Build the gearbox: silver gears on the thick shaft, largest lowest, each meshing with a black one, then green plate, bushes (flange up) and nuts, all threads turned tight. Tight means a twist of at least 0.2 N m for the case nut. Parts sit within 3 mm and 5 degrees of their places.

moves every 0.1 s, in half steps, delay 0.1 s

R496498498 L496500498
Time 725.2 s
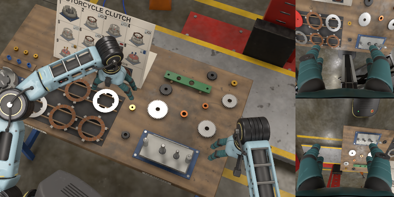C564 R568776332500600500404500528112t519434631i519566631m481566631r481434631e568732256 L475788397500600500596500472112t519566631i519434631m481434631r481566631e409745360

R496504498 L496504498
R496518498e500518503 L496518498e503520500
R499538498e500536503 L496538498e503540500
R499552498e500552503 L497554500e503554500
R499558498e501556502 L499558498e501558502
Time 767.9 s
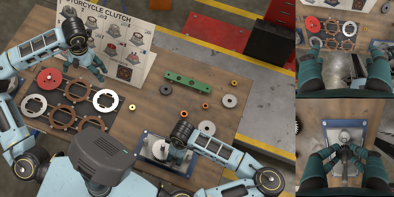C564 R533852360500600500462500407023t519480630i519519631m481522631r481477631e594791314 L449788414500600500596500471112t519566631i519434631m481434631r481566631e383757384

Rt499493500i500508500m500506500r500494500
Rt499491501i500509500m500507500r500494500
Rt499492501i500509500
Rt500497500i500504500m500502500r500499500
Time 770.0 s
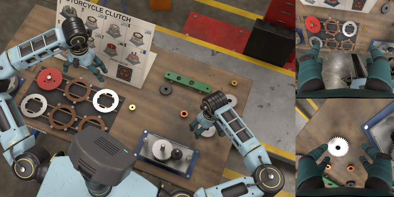C564 R562850387499600499411499455078t519453631i519547631m481547631r481453631e593790317 L450788414500600500596500471112t519566631i519434631m481434631r481566631e383757383

R516512516
R506506505502506499500
hold
hold
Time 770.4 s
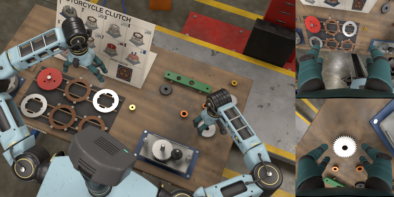C564 R565852390499600499408499462078t519453631i519547631m481547631r481453631e592791318 L450788414500600500596500471112t519566631i519434631m481434631r481566631e383757383

hold
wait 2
R498512497
R496526498502500499500
R497536500
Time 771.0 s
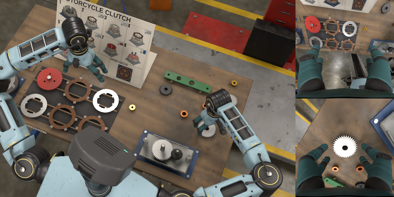C564 R565853390500600500408500462078t519453631i519547631m481547631r481453631e592791318 L449788414500600500596500471112t519566631i519434631m481434631r481566631e383757383

R497536500
R497534500
R497530500t500506500i500495500m500495500r500505500
R499520498
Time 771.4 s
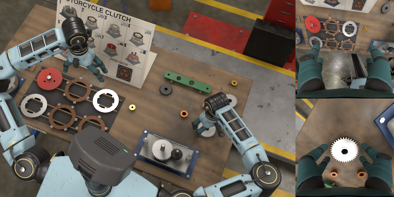C564 R564858390500600500408500462078t519453631i519547631m481547631r481453631e592793319 L450788414500600500596500471112t519566631i519434631m481434631r481566631e383757383

Ri500495500m500495500r500505500
Rt500505500i500495500m500495500r500505500
Rt500501500i500495500m500495500r500505500
Ri500495500m500495500r500505500
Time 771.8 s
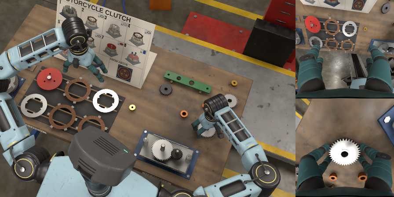C564 R564862390500600500408500462069t519458631i519543631m481542631r481458631e592794319 L449788414500600500596500471112t519566631i519434631m481434631r481566631e383757383

Rt500502500i500498500m500498500r500502500
Rt500511499i500486499m500486499r500514499
Rt500520498i500473496m500473496r500527496
Rt500525496i500464492m500464492r500536492
R499496498t500523496i500464492r500534492
R495478496500498500500r500532492
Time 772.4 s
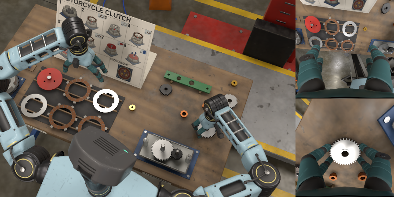C564 R564862390500600500408500462064t519461631i519541631m481539631r481462631e592794319 L449788414500600500596500471112t519566631i519434631m481434631r481566631e383757383

R490454493500494500500
R466430480500484500500
R441416466502472499500
R416416454500460500500
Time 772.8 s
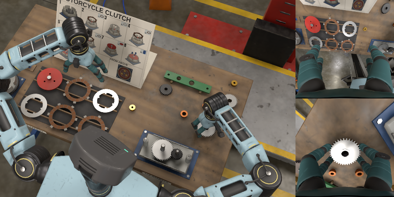C564 R564858389500600500408500460063t519461631i519541631m481539631r481462631e592792318 L450788414500600500596500471112t519566631i519434631m481434631r481566631e383757383

R404422448500452500500
R396432444497448500500
R394438441499446498500e491476526 Le503500500
R389452437498446501500
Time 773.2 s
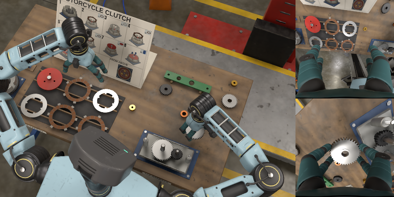C564 R548843381500600501422501437063t519461631i519541631m481539631r481462631e593789318 L449788414500600500596500471112t519566631i519434631m481434631r481566631e383757383

R386466436498444501500
R393484439498448501500
R406496447498452501500
R429502460498464501500
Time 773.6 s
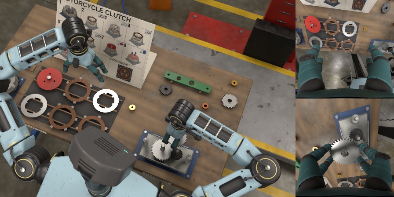C564 R529837371501600501446501416063t519461631i519541631m481539631r481462631e590786325 L449788414500600500596500471112t519566631i519434631m481434631r481566631e383757383

R450504472498476501500
R473502483498486501500
hold
hold
